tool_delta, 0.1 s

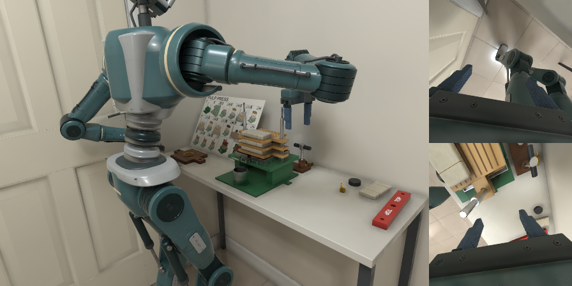R 270 239 921, 1 100 -1, 88 -1 47, 74. L -299 524 1143, 4 99 -10, 83 -9 -55, 110. Base. Camera 1239, -2 30 95, 100 7 0

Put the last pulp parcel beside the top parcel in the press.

R461525522501499525500 L500500500500500500500 B500500500
